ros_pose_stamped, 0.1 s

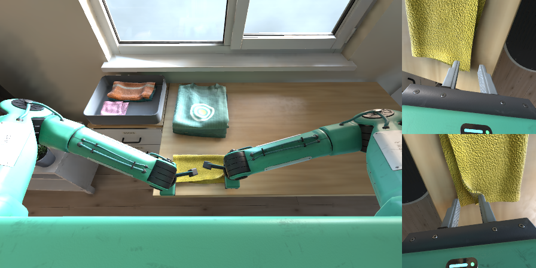R 394 -111 776, 20 0 -98, 98 1 20, 36. L 373 115 780, 25 0 -97, -97 -1 -25, 36. Base. Head 0 54. Camera 128 0 1460, 58 0 -81, 0 -100 0
right_pose: {position: {x: 0.3938, y: -0.1107, z: 0.7757}, orientation: {x: 0.702, y: 0.706, z: 0.069, w: 0.070}}
right_gripper: {position: 0.0357}
left_pose: {position: {x: 0.3730, y: 0.1153, z: 0.7797}, orientation: {x: -0.704, y: 0.700, z: -0.087, w: 0.089}}
left_gripper: {position: 0.0360}
base: {forward: 0.0000, left: 0.0000, turn_left: 0.000}
head: {pan: 0.000, tilt: 0.948}

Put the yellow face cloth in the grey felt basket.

right_pose: {position: {x: 0.3692, y: -0.1107, z: 0.7741}, orientation: {x: 0.704, y: 0.709, z: 0.026, w: 0.026}}
left_pose: {position: {x: 0.3622, y: 0.1153, z: 0.7772}, orientation: {x: -0.707, y: 0.703, z: -0.050, w: 0.052}}
base: {forward: -0.0002, left: 0.0000, turn_left: 0.000}
